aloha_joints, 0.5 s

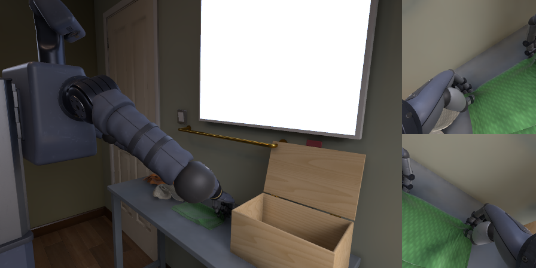R joints 22 55 -53 96 19 -41 65, 528 -308 25, 9 12 -99, 99 -14 7, 0, tips 15 42 123, 21 57 125, 5 56 124, -12 50 121, -27 54 109. L joints 59 1 -101 68 20 -53 92, 554 -120 25, 5 -15 -99, -99 14 -7, 1, tips 16 -41 122, 21 -56 125, 4 -58 124, -12 -51 121, -28 -55 109. Torso joints 799. Camera -224 -815 506, 77 62 -15, 63 -77 1
[1.036, 0.015, -1.769, 1.181, 0.351, -0.919, 1.601, 0.01, 0.016, -0.041, 0.122, 0.021, -0.056, 0.125, 0.004, -0.058, 0.124, -0.012, -0.051, 0.121, -0.028, -0.055, 0.109, 0.387, 0.956, -0.917, 1.680, 0.324, -0.710, 1.142, 0.00, 0.015, 0.042, 0.123, 0.021, 0.057, 0.125, 0.005, 0.056, 0.124, -0.012, 0.050, 0.121, -0.027, 0.054, 0.109, 0.799]

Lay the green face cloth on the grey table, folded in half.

[1.036, 0.008, -1.768, 1.166, 0.341, -0.915, 1.601, 0.01, 0.015, -0.038, 0.123, 0.021, -0.058, 0.125, 0.004, -0.060, 0.125, -0.013, -0.058, 0.121, -0.028, -0.061, 0.109, 0.401, 0.952, -0.920, 1.663, 0.353, -0.699, 1.126, 0.11, 0.015, 0.032, 0.124, 0.021, 0.061, 0.125, 0.004, 0.061, 0.125, -0.012, 0.059, 0.121, -0.028, 0.063, 0.109, 0.799]
